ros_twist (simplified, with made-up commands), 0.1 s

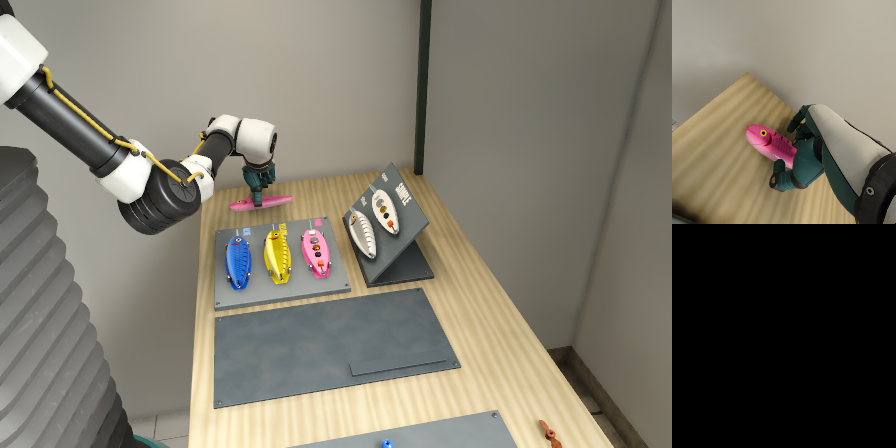R 470 -402 9, -1 0 -100, 96 29 -1, 30, tips 16 16 107, 16 78 108, 6 43 74, -10 40 66, -22 39 59. Base. Camera -644 -690 646, 84 8 -53, 7 -100 -4

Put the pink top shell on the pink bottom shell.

twist: {linear: {x: 0.003, y: 0.000, z: -0.045}, angular: {x: 0.00, y: 0.00, z: 0.00}}
gripper: {position: 0.030}
thumb: {thumb_x: 0.000, thumb_y: 0.000, thumb_z: 0.000}
index: {index_x: 0.000, index_y: 0.000, index_z: 0.000}
middle: {middle_x: 0.000, middle_y: 0.000, middle_z: 0.000}
ring: {ring_x: 0.000, ring_y: 0.000, ring_z: 0.000}
little: {little_x: 0.000, little_y: 0.000, little_z: 0.000}
cmd_vel: {linear: {x: 0.000, y: 0.000}, angular: {z: 0.00}}
